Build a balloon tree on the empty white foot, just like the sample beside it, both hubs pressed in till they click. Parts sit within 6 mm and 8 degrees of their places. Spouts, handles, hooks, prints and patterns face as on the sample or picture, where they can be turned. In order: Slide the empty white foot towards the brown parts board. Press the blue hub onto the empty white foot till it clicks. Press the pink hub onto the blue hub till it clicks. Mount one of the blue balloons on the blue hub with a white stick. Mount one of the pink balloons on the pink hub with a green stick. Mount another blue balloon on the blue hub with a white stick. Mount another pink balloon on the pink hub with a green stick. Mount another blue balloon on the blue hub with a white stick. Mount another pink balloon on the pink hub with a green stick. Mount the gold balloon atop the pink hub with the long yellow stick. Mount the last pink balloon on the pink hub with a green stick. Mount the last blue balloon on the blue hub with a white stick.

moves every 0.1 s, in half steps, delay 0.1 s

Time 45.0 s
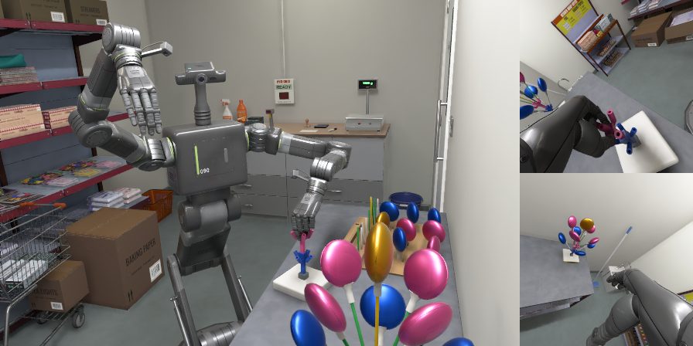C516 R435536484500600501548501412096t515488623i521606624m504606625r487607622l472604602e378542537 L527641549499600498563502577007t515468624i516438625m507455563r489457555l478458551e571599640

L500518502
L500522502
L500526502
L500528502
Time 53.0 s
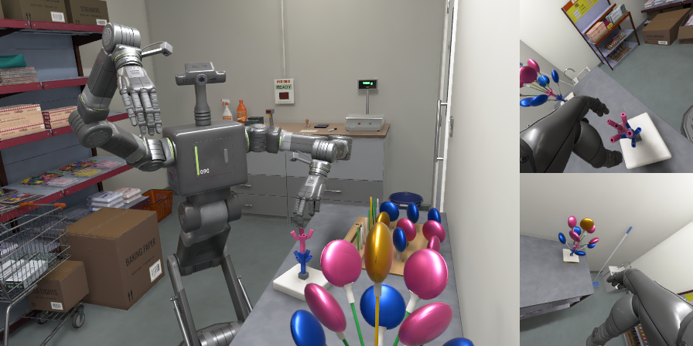C516 R435537484500600501548501412096t515488623i521606624m504606625r487607622l472604602e378543537 L533627553497600507545495589071t515495624i524410625m506409625r490460566l478461560e573591642

L585494550516448501500t500498500i500501500m500499500e513478559
L595498555514448501500t500491500i500503500m500501500l501500499e511480570
L601502559512450501500t500499500m500503500l501500500e507486572
L601504561510454502500t500502500i500501500e506488576
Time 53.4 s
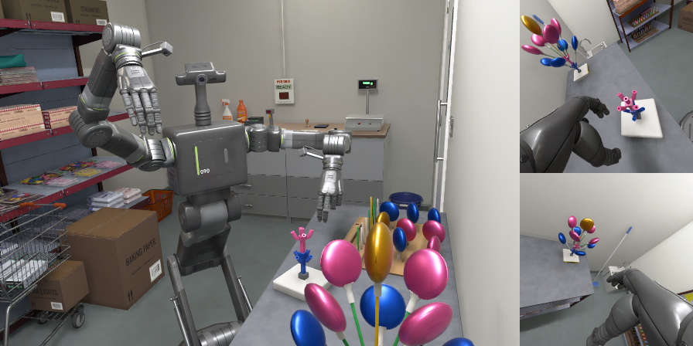C516 R435536484500600501548500412096t515488623i521606624m504606625r487607622l472604602e377542537 L550627563492599514513487598063t515490624i524413625m506411625r490460566l479461559e575588655

L601506561508458500500
L601508561506460500500
L601506559504462500500
L599510561504462500500
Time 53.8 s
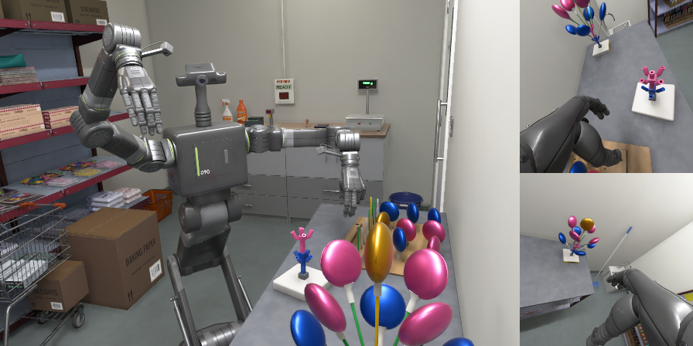C516 R435536484500600501548501412096t515488623i521606624m504606625r487607622l472604602e378543537 L570628575487598516486483597066t515493624i524413625m506413625r490460566l479461560e575586669

L599510561502462500500
L599510561502462500500
L599510559500464500500
L599512559500464498500
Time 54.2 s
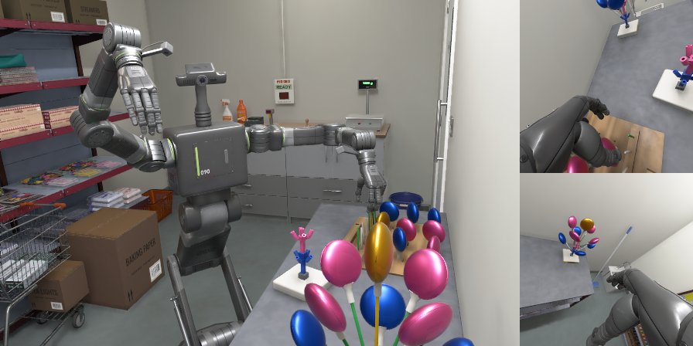C516 R435536484500600501548500412096t515488623i521606624m504606625r487607622l472604602e378543537 L589631587483598513462481590066t515494624i524413625m506413625r490460566l479461560e574586679

L599512561498464498500
L597514561498464498500
L597512561498464498500e491490528
L597514561496464498500
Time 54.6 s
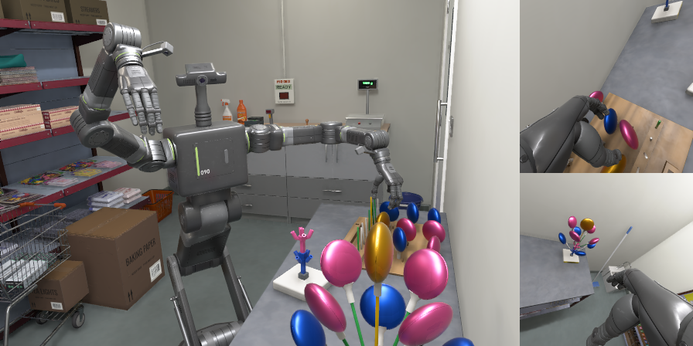C516 R435536484500600501548501412096t515488623i521606624m504606625r487607622l472604602e378543537 L609634598481598507441482579066t515494624i524413625m506413625r490460566l479461560e572585685

L597514559494464498500
L597518561494462498500
L597516559494462496500
L597516559492460496500
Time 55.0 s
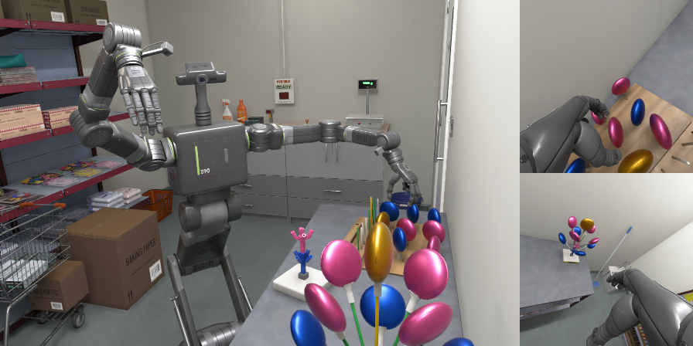C516 R435536484500600501548500412096t515488623i521606624m504606625r487607622l472604602e378543537 L628637610481598498423486562066t515494624i524413625m506413625r490460566l479461560e571584688

L597518559490460494500
L595520559490458494500
L593522560488454495500
L591522558484450495500
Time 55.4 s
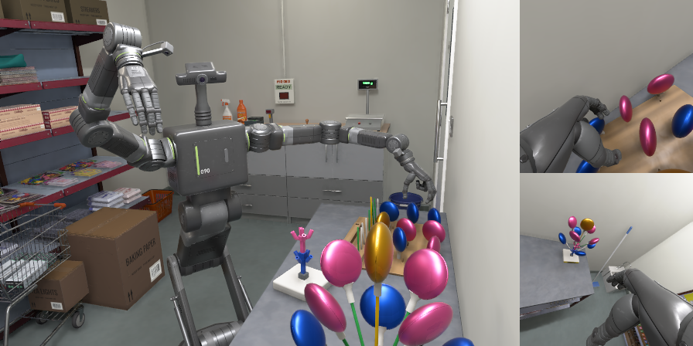C516 R435536484500600500548500412096t515488623i521606624m504606625r487607622l472604602e378543537 L647642621485598486408491539066t515494624i524413625m506413625r490460566l479461560e571586686

L581522552482450493500
L568522543480454493500
L550520532482460493500
L535518522484466493500
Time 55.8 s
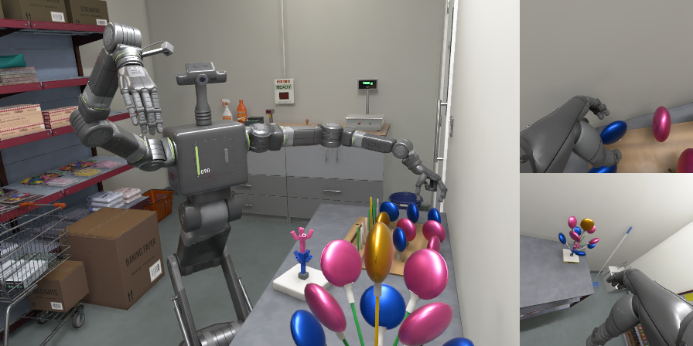C516 R435536484500600500548500412096t515488623i521606624m504606625r487607622l472604602e378543537 L662647630495595471400498509066t515494624i524413625m506413625r490460566l479461560e572588684

L519518511490478494500
L510518506494488496500
hold
L500504500500498500500
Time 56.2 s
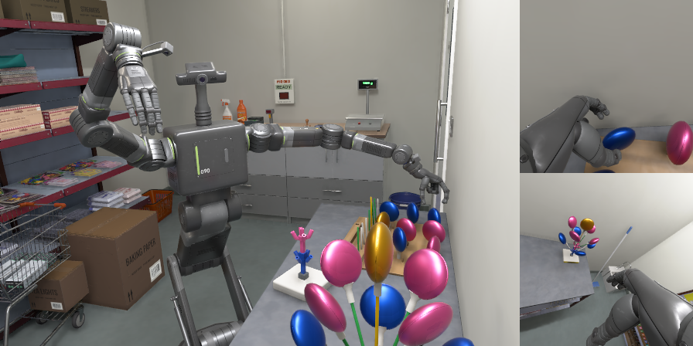C516 R435536484500600501548500412096t515488623i521606624m504606625r487607622l472604602e378543537 L666650631501594465400500498066t515494624i524413625m506413625r490460566l479461560e572589683

hold
hold
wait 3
L496494498
hold
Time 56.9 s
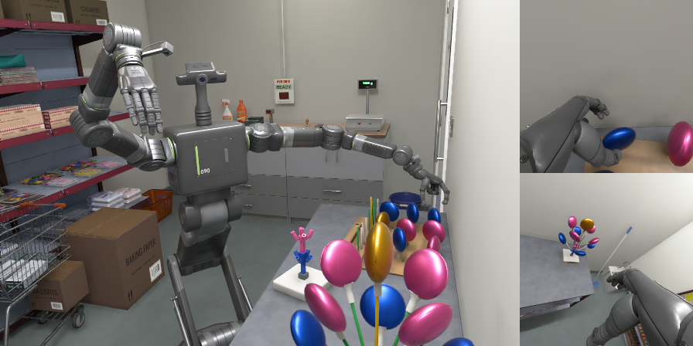C516 R435536484500600501548500412096t515488623i521606624m504606625r487607622l472604602e378543537 L666650631501594466400500498066t515494624i524413625m506413625r490460566l479461560e572590683

hold
hold
L496508500500502500500t500497500i500503500m500503500
L496520498t500495500i500505500m500505500
L496536494500504500500m500505500e501508486
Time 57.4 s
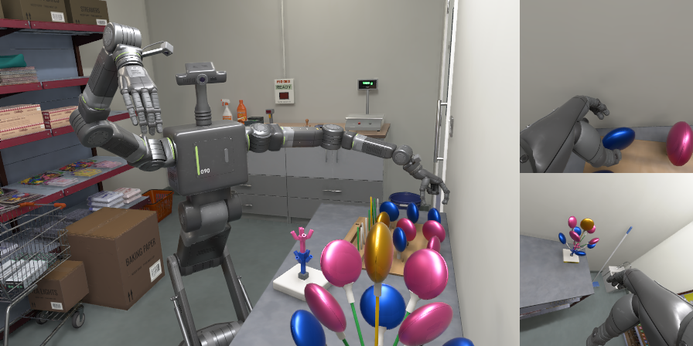C516 R435536484500600501548500412096t515488623i521606624m504606625r487607622l472604602e378543537 L665651631501594466400500499063t515492624i524414625m506414625r490460566l479461560e572590683

L498544492t500495500i500505500m500505500e505512478
L498544490t500496500i500504500m500504500
L498540492t501494500
L498526494t500499500
